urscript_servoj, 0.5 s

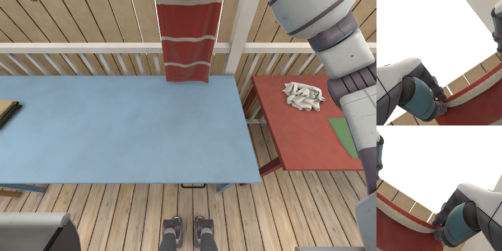R joints 84 35 -47 100 24 -59 43, 893 -107 1397, 69 14 -71, 70 13 71, 0, tips 18 45 153, 30 64 155, 7 66 156. L joints 115 45 -91 100 26 -47 74, 891 110 1394, 69 -13 -71, -70 14 -70, 0, tips 22 -45 154, 31 -65 155, 6 -61 155. Torso joints 540. Base. Head 0 58. Camera 135 0 1503, 53 0 -85, 0 -100 0
servoj([1.4617, 0.6041, -0.8149, 1.7421, 0.4149, -1.0217, 0.7546]) # right
rq_move(255) # right
set_thumb([0.018, 0.045, 0.153]) # right
set_index([0.030, 0.064, 0.155]) # right
set_middle([0.007, 0.066, 0.156]) # right
servoj([1.9992, 0.7768, -1.5834, 1.7500, 0.4521, -0.8195, 1.2930]) # left
rq_move(255) # left
set_thumb([0.022, -0.045, 0.154]) # left
set_index([0.031, -0.065, 0.155]) # left
set_middle([0.006, -0.061, 0.155]) # left
set_torso([0.540])
set_base([0.000, 0.000, 0.0000])
set_head([0.0009, 1.0123])

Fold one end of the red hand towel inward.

set_thumb([0.026, 0.083, 0.136]) # right
set_index([0.028, 0.037, 0.142]) # right
set_middle([0.007, 0.051, 0.148]) # right
set_thumb([0.026, -0.082, 0.137]) # left
set_index([0.028, -0.040, 0.143]) # left
set_middle([0.007, -0.049, 0.148]) # left
set_base([0.000, 0.000, -0.0001])
set_head([0.0019, 1.0122])
